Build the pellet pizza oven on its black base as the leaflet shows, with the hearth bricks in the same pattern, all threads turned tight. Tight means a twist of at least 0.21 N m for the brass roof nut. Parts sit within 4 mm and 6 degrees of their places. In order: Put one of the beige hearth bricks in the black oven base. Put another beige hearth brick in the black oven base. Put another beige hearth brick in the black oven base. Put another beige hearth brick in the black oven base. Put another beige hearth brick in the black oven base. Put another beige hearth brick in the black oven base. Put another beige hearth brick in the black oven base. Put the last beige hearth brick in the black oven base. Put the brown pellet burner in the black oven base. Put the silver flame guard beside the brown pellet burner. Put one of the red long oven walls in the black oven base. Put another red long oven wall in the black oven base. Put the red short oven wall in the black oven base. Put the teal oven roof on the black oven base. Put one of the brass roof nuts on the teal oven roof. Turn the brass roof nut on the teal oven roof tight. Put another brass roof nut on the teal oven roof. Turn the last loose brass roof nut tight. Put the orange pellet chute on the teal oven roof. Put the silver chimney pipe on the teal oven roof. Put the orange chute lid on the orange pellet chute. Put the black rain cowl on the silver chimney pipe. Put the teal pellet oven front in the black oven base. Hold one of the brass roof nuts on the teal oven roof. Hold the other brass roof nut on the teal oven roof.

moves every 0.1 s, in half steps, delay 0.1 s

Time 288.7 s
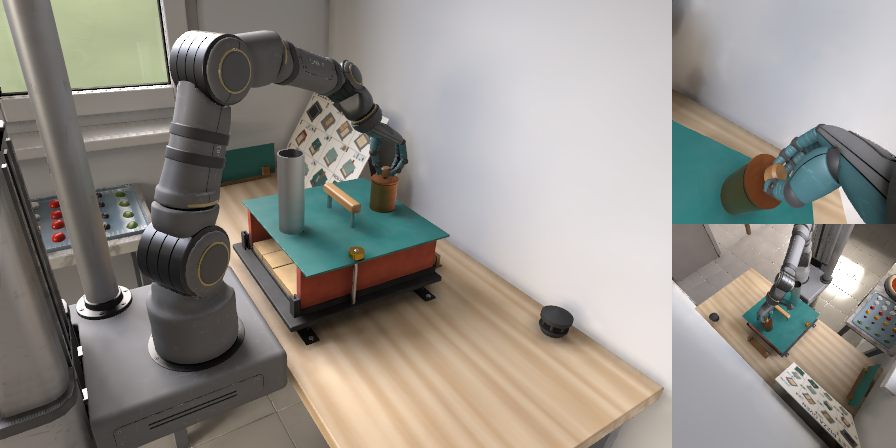C529 R530592481500600502599499517014t514526604i518553605m503551605e460529410

hold
R502504501
R500506500
R500506500
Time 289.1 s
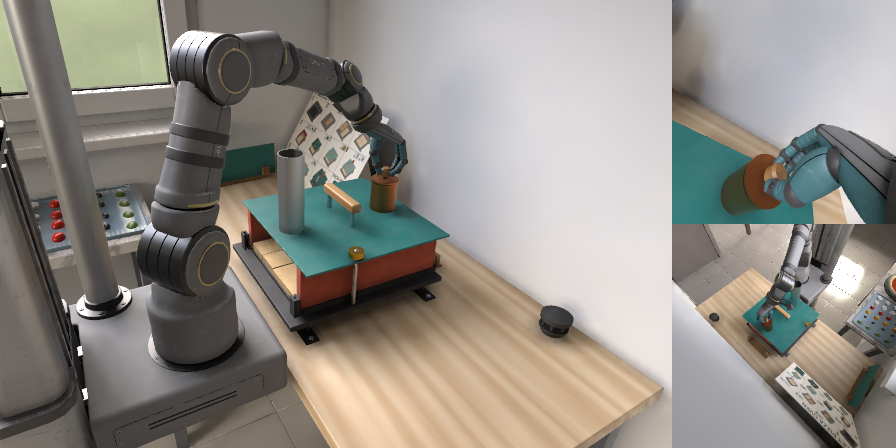C529 R530592481500600502599499517014t514526604i518554605m503551605e460530410

R501504498
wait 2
Rt501516494i499489496m500496498
Rt500505499i500496499m500498500
Rt500499500i500501500m500501500
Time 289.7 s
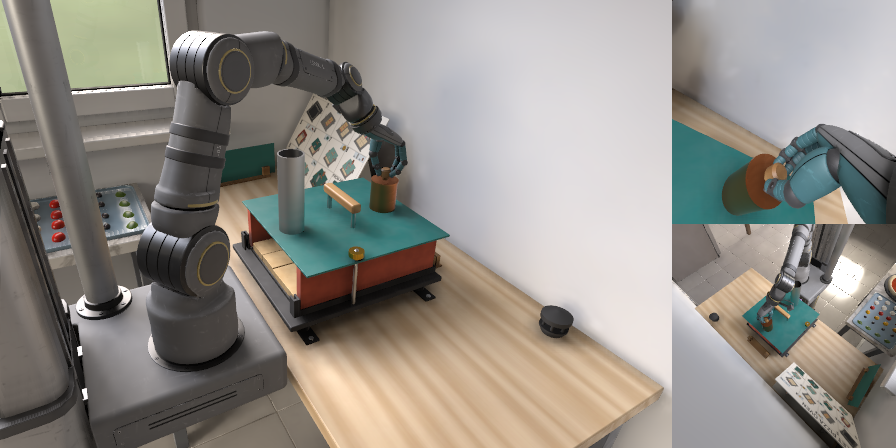C529 R530593481500600502599499517014t514525604i517554605m503551605e460530410

Rt500499500i500501500m500501500
Rt500499500i500502500m500502500
Rt500498500i500502500m500503500
Rt500495500i500506500m500507500
